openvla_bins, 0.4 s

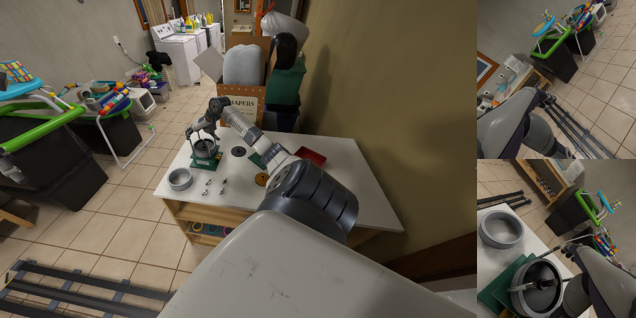R -179 -100 806, 1 58 82, -100 -5 4, 96, tips 15 -30 113, 21 122 114, 4 122 115, -12 120 113, -29 117 92. L -487 17 339, 0 70 72, 85 37 -37, 96, tips 15 12 123, 21 -106 124, 4 -106 125, -13 -107 122, -28 -104 102. Base. Head -58 46. Camera 660, 0 -70 -72

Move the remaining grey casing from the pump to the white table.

128 154 154 128 129 129 255 128 131 129 128 121 132 128 123 131 128 123 131 128 123 132 128 128 128 128 128 128 255 128 128 128 128 128 128 128 128 128 128 128 128 128 128 128 128 128 128 128 128
